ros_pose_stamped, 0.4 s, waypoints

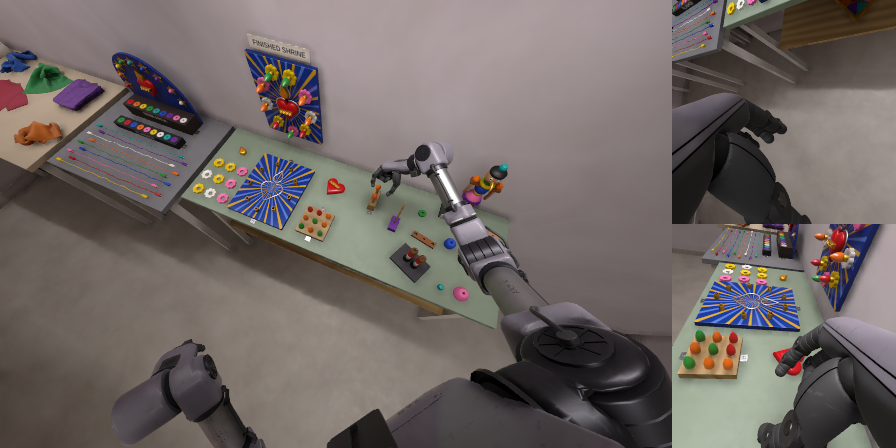R 543 -392 231, -17 39 -91, 95 30 -4, 32, tips 15 14 124, 23 78 126, 5 43 74, -11 40 65, -27 37 59. L 278 330 274, -34 28 -90, -93 1 36, 96, tips 15 12 123, 26 -105 124, 5 -106 125, -16 -106 122, -40 -102 103. Base. Head -28 66. Camera 213 -27 935, 36 -19 -91, -47 -88 0
right_pose: {position: {x: 0.5428, y: -0.3917, z: 0.2311}, orientation: {x: -0.580, y: -0.785, z: -0.110, w: 0.188}}
right_gripper: {position: 0.0318}
right_thumb: {thumb_x: 0.0150, thumb_y: 0.0141, thumb_z: 0.1240}
right_index: {index_x: 0.0233, index_y: 0.0785, index_z: 0.1257}
right_middle: {middle_x: 0.0050, middle_y: 0.0434, middle_z: 0.0744}
right_ring: {ring_x: -0.0113, ring_y: 0.0405, ring_z: 0.0655}
right_little: {little_x: -0.0270, little_y: 0.0374, little_z: 0.0591}
left_pose: {position: {x: 0.2776, y: 0.3299, z: 0.2744}, orientation: {x: 0.666, y: -0.711, z: -0.224, w: 0.032}}
left_gripper: {position: 0.0960}
left_thumb: {thumb_x: 0.0150, thumb_y: 0.0120, thumb_z: 0.1231}
left_index: {index_x: 0.0259, index_y: -0.1055, index_z: 0.1244}
left_middle: {middle_x: 0.0050, middle_y: -0.1062, middle_z: 0.1253}
left_ring: {ring_x: -0.0161, ring_y: -0.1063, ring_z: 0.1217}
left_little: {little_x: -0.0397, little_y: -0.1020, little_z: 0.1032}
base: {forward: 0.0000, left: 0.0000, turn_left: 0.000}
head: {pan: -0.487, tilt: 1.150}

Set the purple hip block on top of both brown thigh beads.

right_pose: {position: {x: 0.5414, y: -0.3932, z: 0.2310}, orientation: {x: -0.580, y: -0.785, z: -0.110, w: 0.188}}
right_gripper: {position: 0.0319}
right_thumb: {thumb_x: 0.0150, thumb_y: 0.0135, thumb_z: 0.1240}
right_index: {index_x: 0.0232, index_y: 0.0780, index_z: 0.1257}
right_middle: {middle_x: 0.0050, middle_y: 0.0434, middle_z: 0.0745}
right_ring: {ring_x: -0.0116, ring_y: 0.0408, ring_z: 0.0653}
right_little: {little_x: -0.0273, little_y: 0.0372, little_z: 0.0590}
left_pose: {position: {x: 0.2761, y: 0.3285, z: 0.2738}, orientation: {x: 0.665, y: -0.711, z: -0.224, w: 0.032}}
base: {forward: -0.0371, left: -0.0499, turn_left: 0.078}
